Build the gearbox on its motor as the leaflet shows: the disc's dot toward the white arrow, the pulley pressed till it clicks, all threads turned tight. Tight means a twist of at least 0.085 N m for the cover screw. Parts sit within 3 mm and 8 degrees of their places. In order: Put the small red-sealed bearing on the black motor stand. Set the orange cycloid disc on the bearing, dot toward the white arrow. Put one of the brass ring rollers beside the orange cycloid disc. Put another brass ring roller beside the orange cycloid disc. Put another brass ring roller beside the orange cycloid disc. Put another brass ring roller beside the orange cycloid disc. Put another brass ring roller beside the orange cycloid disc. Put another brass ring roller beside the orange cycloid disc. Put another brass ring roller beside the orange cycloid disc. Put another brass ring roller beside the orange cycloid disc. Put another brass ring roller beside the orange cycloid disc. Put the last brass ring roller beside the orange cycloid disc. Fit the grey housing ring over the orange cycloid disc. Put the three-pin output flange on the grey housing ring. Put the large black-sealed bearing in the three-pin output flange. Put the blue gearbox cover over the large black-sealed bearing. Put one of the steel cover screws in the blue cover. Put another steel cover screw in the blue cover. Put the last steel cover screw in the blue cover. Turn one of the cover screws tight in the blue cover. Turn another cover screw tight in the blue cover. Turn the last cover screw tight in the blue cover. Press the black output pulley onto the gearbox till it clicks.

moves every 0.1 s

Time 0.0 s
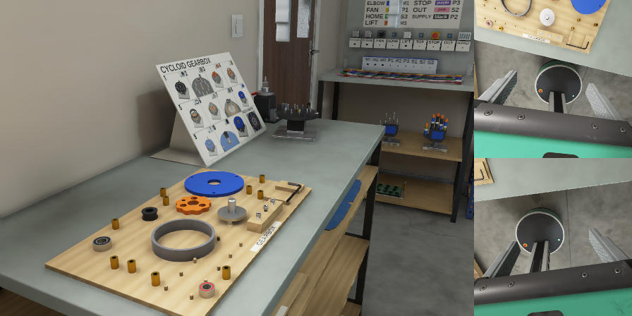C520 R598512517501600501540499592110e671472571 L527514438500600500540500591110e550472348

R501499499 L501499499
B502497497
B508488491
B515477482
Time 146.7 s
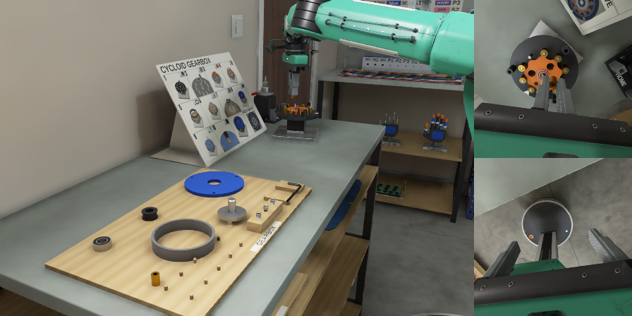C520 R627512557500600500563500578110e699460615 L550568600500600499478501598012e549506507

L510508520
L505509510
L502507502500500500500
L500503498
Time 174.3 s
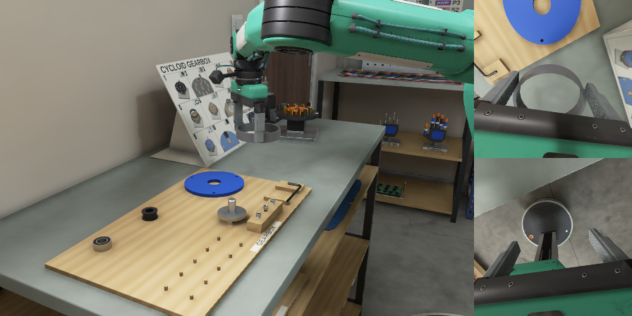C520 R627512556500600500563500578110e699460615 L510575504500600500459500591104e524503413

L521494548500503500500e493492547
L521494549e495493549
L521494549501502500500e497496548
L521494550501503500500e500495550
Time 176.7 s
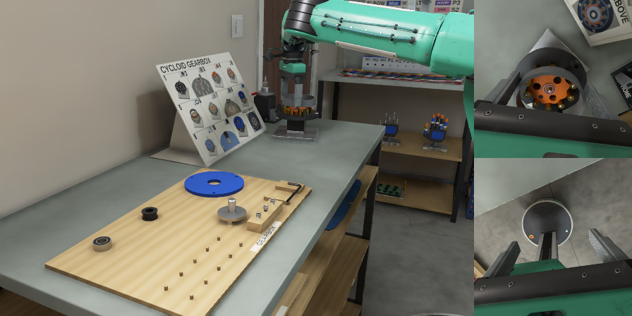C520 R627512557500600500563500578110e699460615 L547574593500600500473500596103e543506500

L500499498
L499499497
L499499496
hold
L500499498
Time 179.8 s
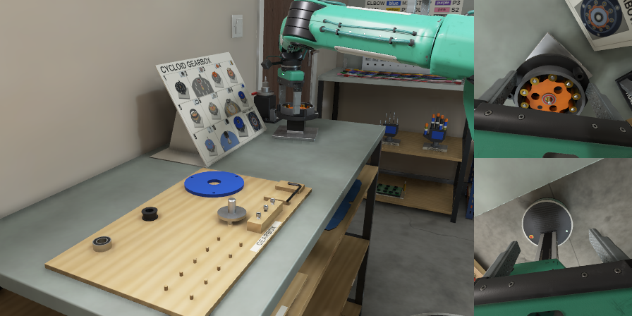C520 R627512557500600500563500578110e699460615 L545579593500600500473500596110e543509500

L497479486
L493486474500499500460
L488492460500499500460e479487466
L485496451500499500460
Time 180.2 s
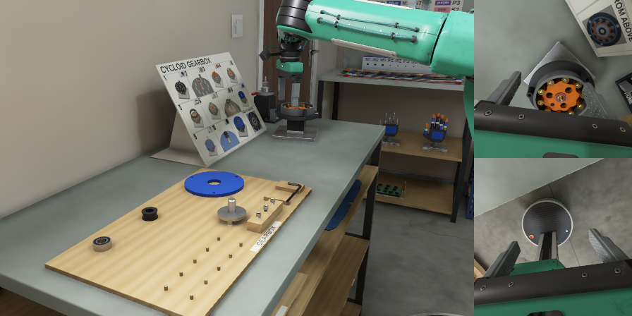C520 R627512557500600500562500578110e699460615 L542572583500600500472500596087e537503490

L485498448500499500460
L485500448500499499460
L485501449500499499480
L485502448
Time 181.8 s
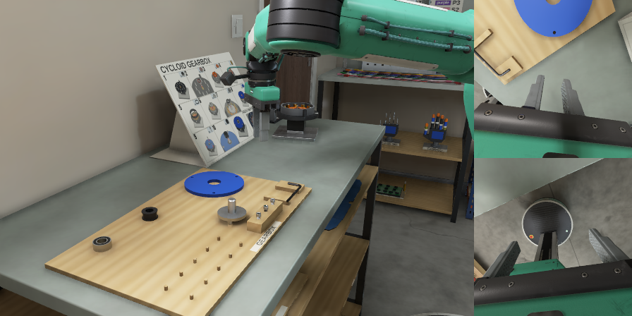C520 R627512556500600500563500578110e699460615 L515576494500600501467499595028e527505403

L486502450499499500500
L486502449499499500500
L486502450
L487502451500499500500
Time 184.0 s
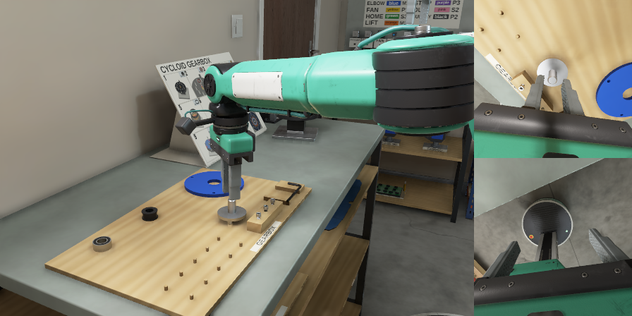C520 R627512556500600500563500578110e699460615 L499587439500600500464500593028e552521363

L502499501
hold
hold
L502502500
L502506499
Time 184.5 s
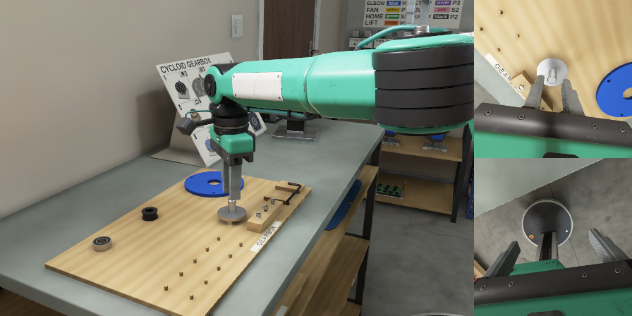C520 R627512556500600500563500578110e699460615 L499588439500600500464500593028e552521363

L502511499500501501500
L501515499
L501513500
L501508500
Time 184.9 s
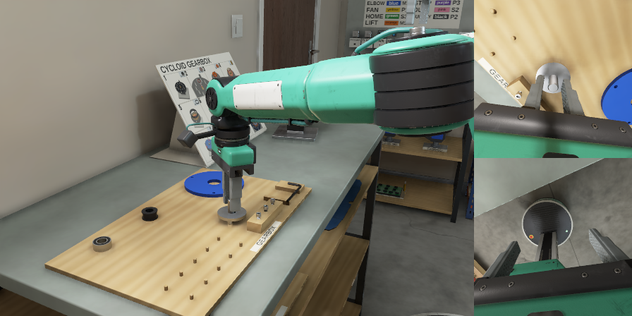C520 R627512556500600500563500578110e699460615 L499594439500600500465500594028e552521364

hold
hold
L502499500500500500472
hold
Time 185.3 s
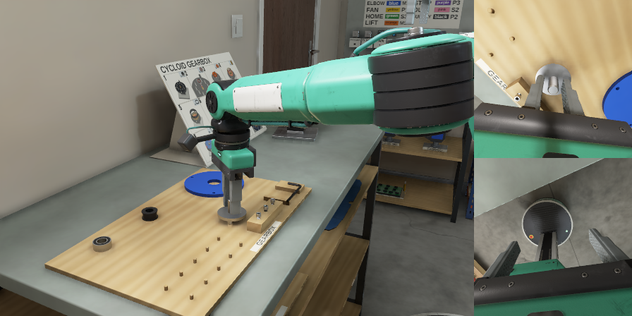C520 R627512556500600500563500578110e699460615 L499595439500600500465500594020e552521364

hold
hold
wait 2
L501489501
L501480501
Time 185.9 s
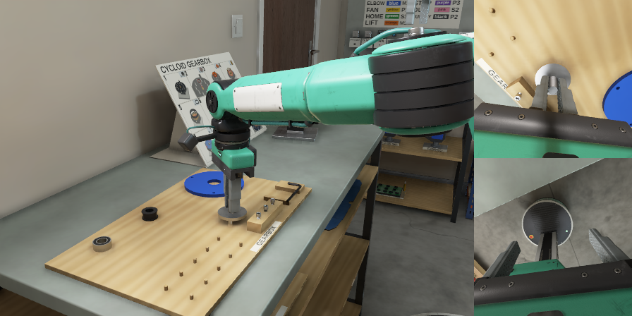C520 R627512556500600500563500578110e699460615 L499593439500600500465500594015e552521364

L502476504
L505477509
L510480525500499500500
Re500500500 L514483540e479487521
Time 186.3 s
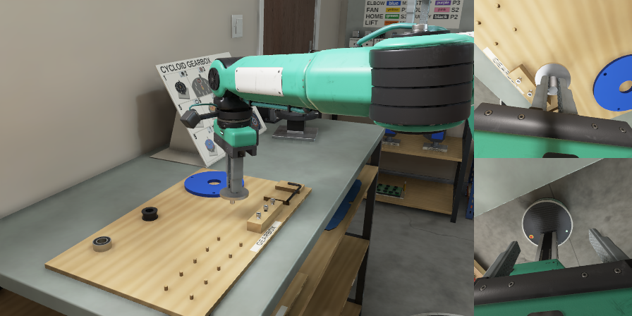C520 R627512556500600500563500578110e699460615 L501584444500600500464500593015e550520365

L517487548500497500500e474483529
L517489550500494500500e474483531
L519492550500494500500e474485534
L519492550500496500500e475485536
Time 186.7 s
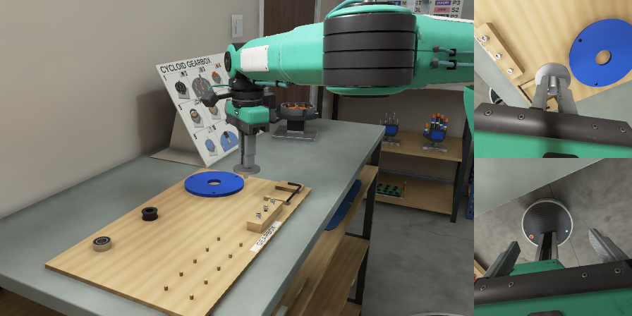C520 R627512556500600500563500578110e699460615 L508580465500600499458500591015e539513378

L518492549501497500500e476485541
L518492551501496500500e477485544
L518492550501496500500e480485544
L518492550500496500500
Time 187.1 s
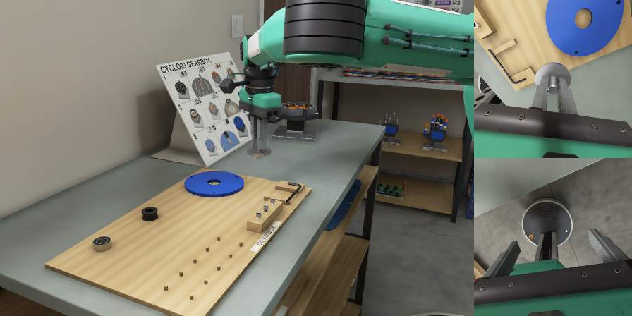C520 R627512556500600500563500578110e699460615 L515577487500600500453500588015e530506396

L518491550500496500500
L519492550501497500500
L518492550501497501500e489490550
L518492550500496501500e492488552
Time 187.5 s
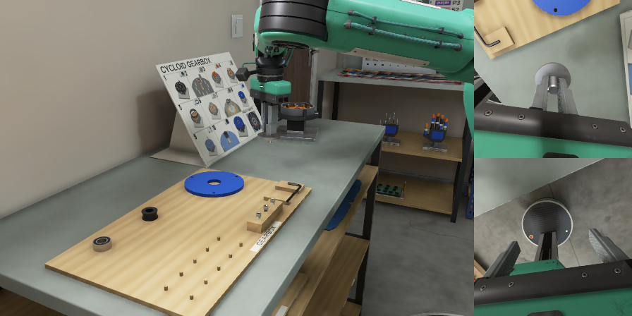C520 R627512556500600500563500578110e699460615 L523574509500600500448500586015e524501417

L518492550500496500500e495490553
L519492550501496500500e498492552
L518492550501496500500
L518492549501496500500
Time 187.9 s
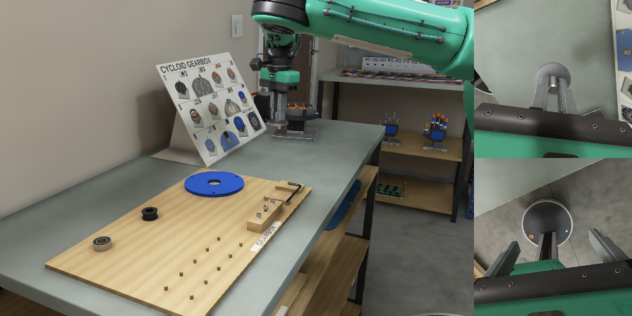C520 R627512556500600500563500578110e699460615 L531571531500600500443500582015e523497440

L518493549500497500500
L517492549500496501500
L517492549501495501500e511497551
L518493549501494500500e514497549
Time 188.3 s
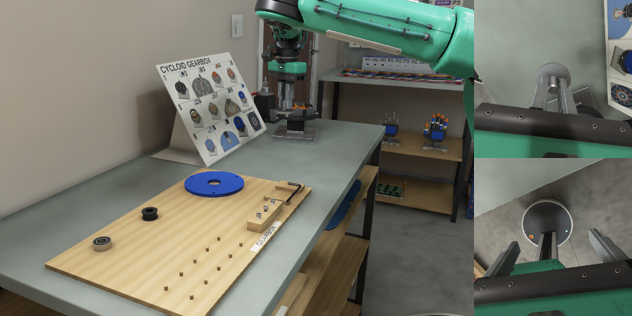C520 R627512557500600500563500578110e699460615 L538568552500600499438500578015e526496462

L518493549501495500500
L518494549
L517494549501498501500
L517495549501497501500
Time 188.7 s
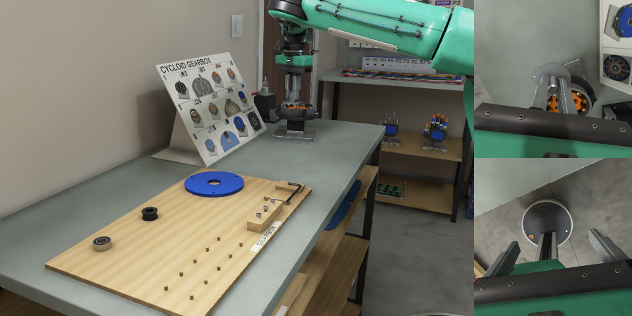C520 R627512557500600500563500578110e699460615 L546566574500600500434500575015e534497483

L516497545501497500500
L514500539501497500500
L510504529
L508508521500499501500
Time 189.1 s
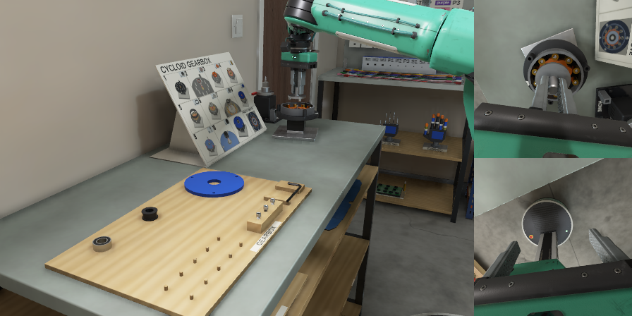C520 R627512557500600500563500578110e699460615 L552567592500600500431500572015e544500499

L504509510
L501507502
L499503498501500500500
hold
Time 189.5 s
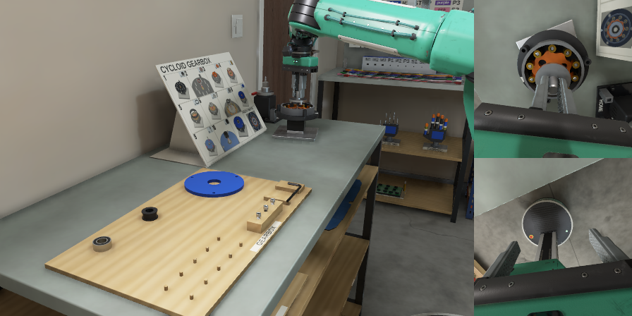C520 R627512557500600500563500578110e699459615 L553570595500600500430500572015e546503502

hold
hold
hold
hold
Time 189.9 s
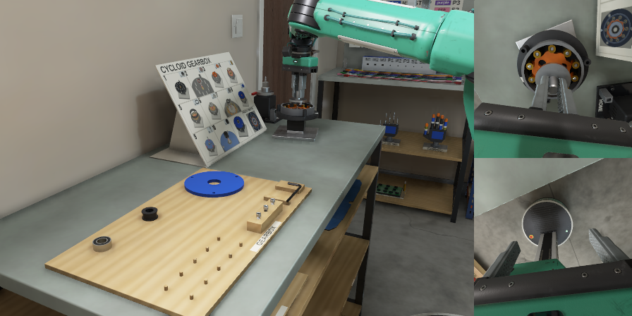C520 R627512557500600500563500578110e699460615 L553570595500600500430500572015e546503502

L500499497
L499499496
L499499497
hold
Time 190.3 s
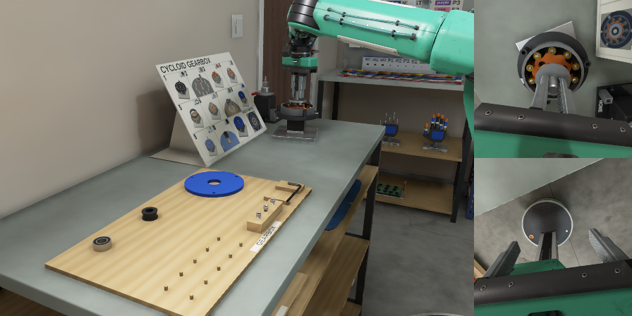C520 R627512557500600500563500578110e699460615 L553570595500600500430500572015e545503502

hold
L501500499
L501502499
L501503499
L500503499
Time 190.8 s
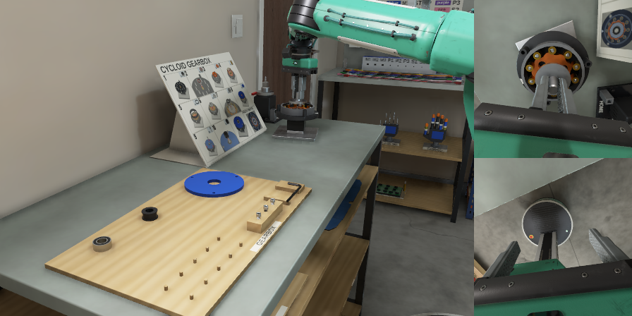C520 R627512557500600500563500578110e699460615 L553571595500600500430500572015e546503502

L500504498
L500504498
L500504498
L501504499
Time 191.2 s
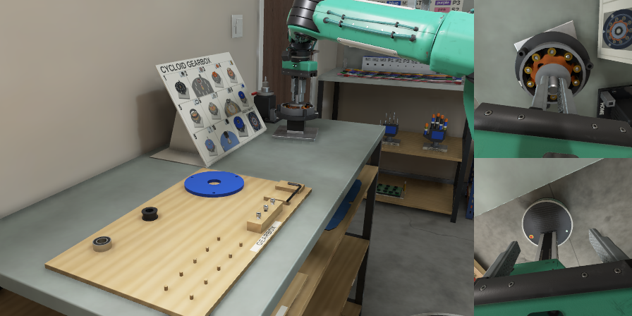C520 R627512557500600500563500578110e699460615 L553573595500600500430500572015e545504502

L501504499
L500504498
L500504498
L500503498
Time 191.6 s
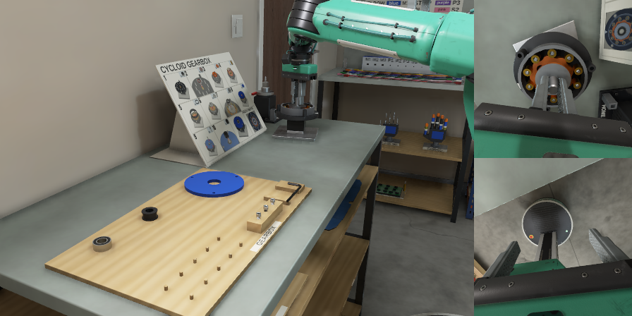C520 R627512557500600500563500578110e699460615 L553576595500600500430500572015e545506502

L501502499
L501501499
hold
hold
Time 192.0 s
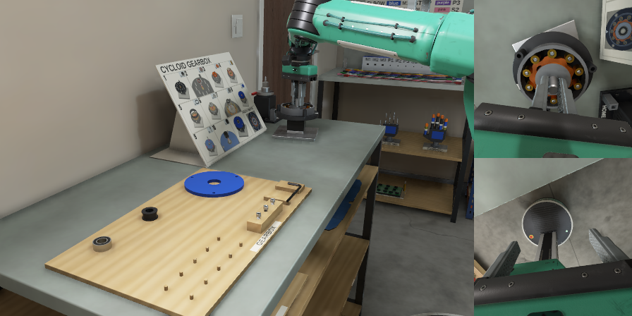C520 R627512557500600500563500578110e699460615 L553576595500600500430500572015e545506503

L500500498500500500510
L500500498500500500509
hold
hold
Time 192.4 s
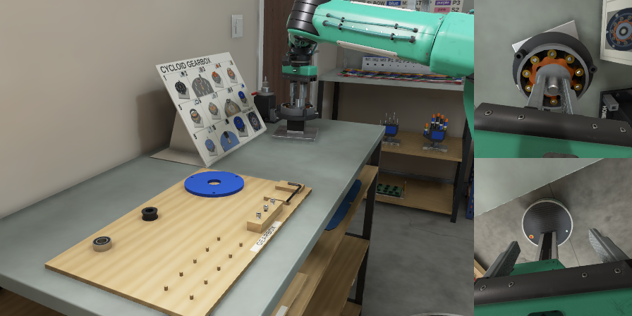C520 R627512557500600500563500578110e699460615 L553577595500600500430500572024e545506503

L501494499
L501482499e503490500
L498475495
L494477487
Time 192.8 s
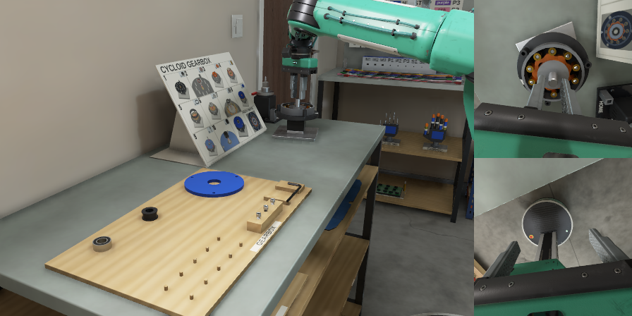C520 R627512557500600500563500578110e699460615 L552570594500600500430500572024e545502502

L487483477500499500519
L479490464500498500500
L473496455500497499500
L471499451500497499500
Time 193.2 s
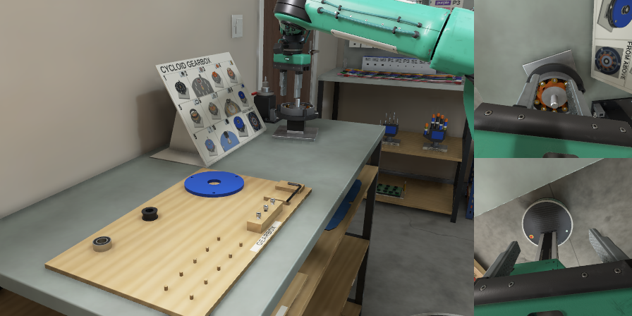C520 R627512557500600500563500578110e699460615 L543566578500600500428500569043e537498488

L472500451500498500500
L473502451499498500500e481497457
L473503452499497500500e484498457
L472504452500496500500e486499457
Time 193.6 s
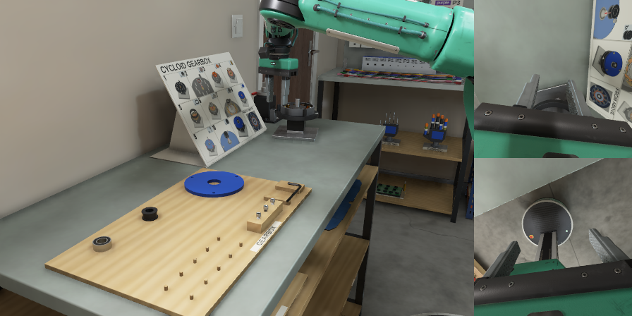C520 R627512557500600500563500578110e699460615 L530568558500600500425499567043e528496468

L472505452500495500500
L473505452499496499500
L473505452499497499500
L473505453500497500500
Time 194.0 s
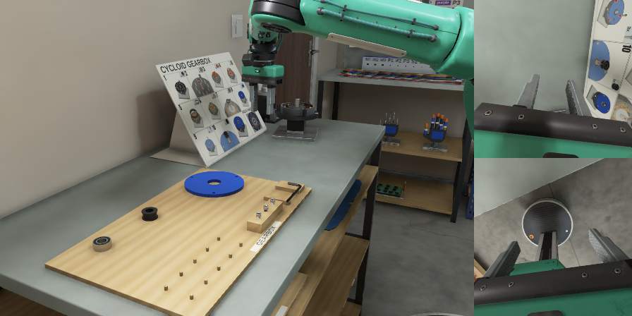C520 R627512556500600500563500578110e699460615 L518570537500600500422500562043e523497448

L473505452500497500500
L473505452500497500500e499504459
L473505452499497500500
L473504453499497500500
